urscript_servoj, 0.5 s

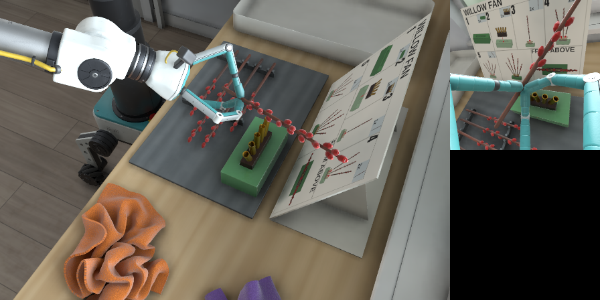R joints 66 90 -94 113 -122 5 -18, 542 -333 194, 78 34 -52, -12 -74 -66, 2, tips 0 -10 165, 4 3 168, -5 3 167. Torso joints 412. Camera 710 -835 788, -24 53 -81, 92 38 -2
servoj([1.1455, 1.5679, -1.6405, 1.9650, -2.1283, 0.0923, -0.3210])
rq_move(253)
set_thumb([0.000, -0.010, 0.165])
set_index([0.004, 0.003, 0.168])
set_middle([-0.005, 0.003, 0.167])
set_torso([0.412])

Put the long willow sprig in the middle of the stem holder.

servoj([1.1536, 1.5648, -1.6638, 1.9395, -2.3978, -0.0367, -0.1570])
rq_move(255)
set_thumb([0.000, -0.008, 0.165])
set_index([0.000, 0.000, 0.165])
set_middle([-0.001, 0.000, 0.164])
